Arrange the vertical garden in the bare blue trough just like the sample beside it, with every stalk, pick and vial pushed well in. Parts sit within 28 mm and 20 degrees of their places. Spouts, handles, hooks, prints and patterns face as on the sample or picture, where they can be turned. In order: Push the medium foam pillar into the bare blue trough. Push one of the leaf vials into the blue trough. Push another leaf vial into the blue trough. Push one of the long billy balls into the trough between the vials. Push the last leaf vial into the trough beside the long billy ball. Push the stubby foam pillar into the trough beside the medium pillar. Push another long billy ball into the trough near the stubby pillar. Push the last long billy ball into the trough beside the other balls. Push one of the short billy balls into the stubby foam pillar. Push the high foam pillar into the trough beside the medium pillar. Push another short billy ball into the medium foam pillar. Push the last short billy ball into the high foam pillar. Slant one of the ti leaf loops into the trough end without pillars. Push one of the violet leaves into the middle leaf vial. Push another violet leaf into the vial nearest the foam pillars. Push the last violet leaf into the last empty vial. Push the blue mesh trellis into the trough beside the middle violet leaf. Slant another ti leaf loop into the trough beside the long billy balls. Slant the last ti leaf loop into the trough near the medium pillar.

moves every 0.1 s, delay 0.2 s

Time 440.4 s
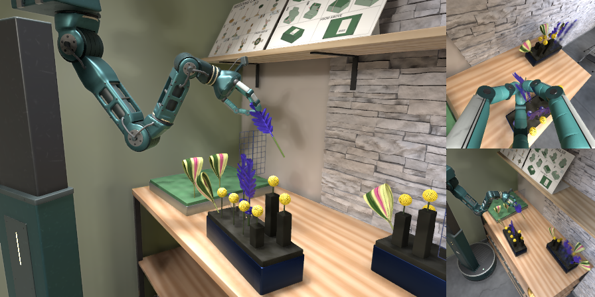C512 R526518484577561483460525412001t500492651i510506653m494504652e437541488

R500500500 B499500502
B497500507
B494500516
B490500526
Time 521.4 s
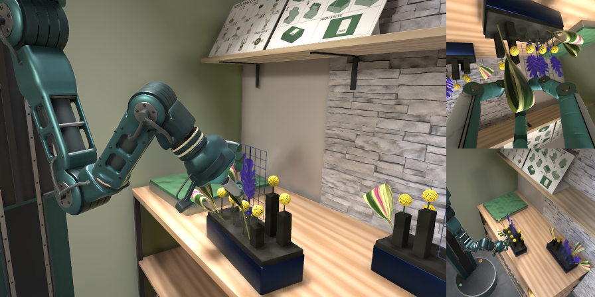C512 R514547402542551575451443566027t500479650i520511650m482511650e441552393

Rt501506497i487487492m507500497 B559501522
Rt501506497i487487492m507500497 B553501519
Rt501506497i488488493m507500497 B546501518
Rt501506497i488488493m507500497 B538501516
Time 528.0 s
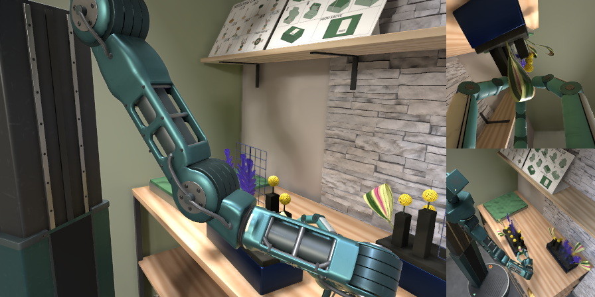C512 R542578393463508593440422483050t500466651i530517651m473516652e498539366

R507477485
R502464495m499501500
R498462503
R496468506
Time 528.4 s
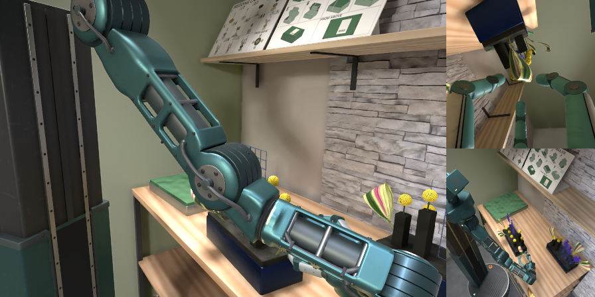C512 R546571385463508593439422483057t500463652i532519652m469518652e501535362

R497480505
R499492504
R500498502
hold
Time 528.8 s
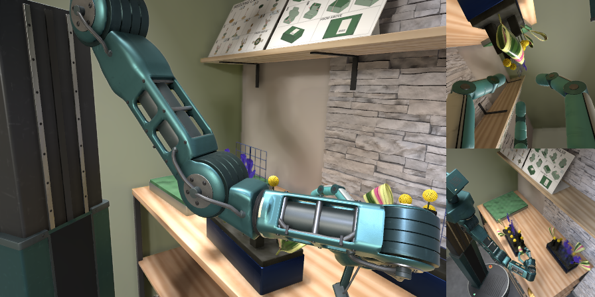C512 R545560387464509593439422483058t500463653i532519652m468518652e498538364

hold
R502496494t500496500i503502500m497502500
R505491488t500491500i508505500m492505500
R508484479t500486500i512507500m488507500
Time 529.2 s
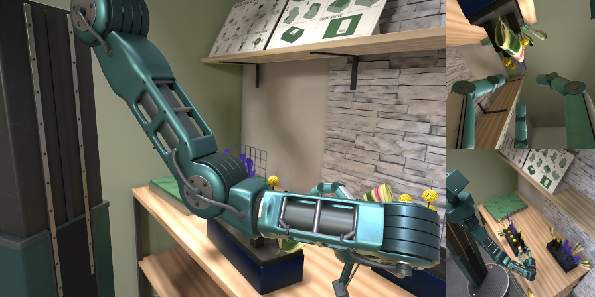C512 R545560387463508593440422483058t500463653i532519652m468519652e499538363

R511480473t500488500i511506500m489506500
R512477469
R512478470
R509482477
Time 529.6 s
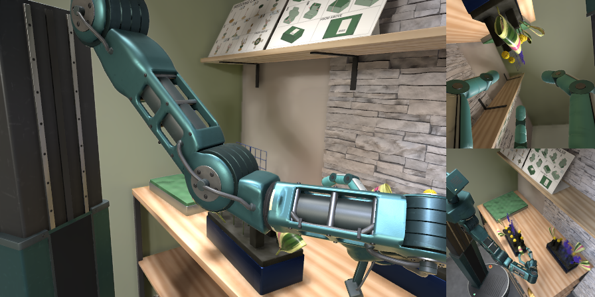C512 R549553378463508593440422483085t500448653i544525652m456525652e505529356

R506487484
R503493492
hold
hold
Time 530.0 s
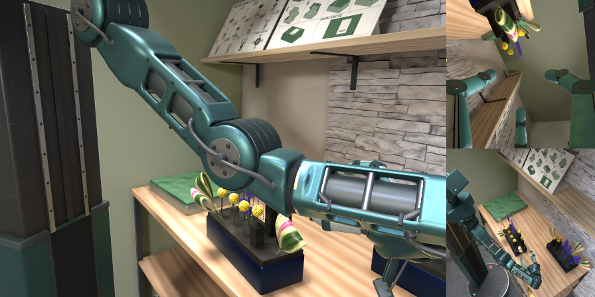C512 R552546369463508593440422483089t500447653i546526652m455526652e509520350

hold
hold
hold
hold
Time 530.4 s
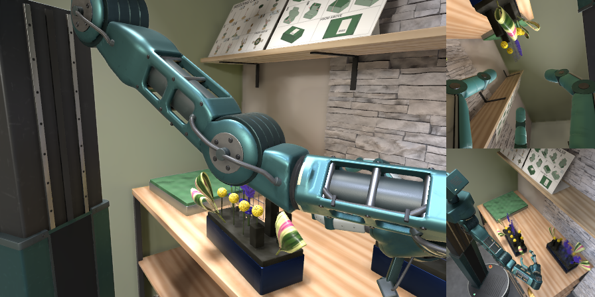C512 R552546369463508593440422483089t500447653i546526652m455526652e509520350

hold
hold
hold
hold
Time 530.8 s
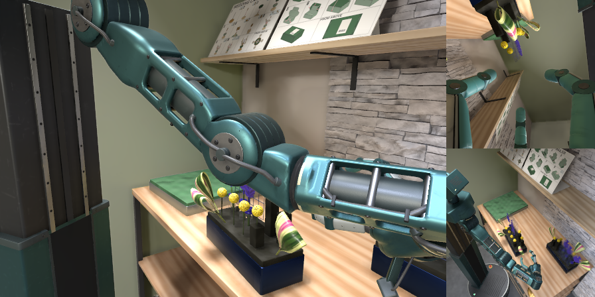C512 R552546369463508593440422483089t500447653i546526652m455526652e509520350

done
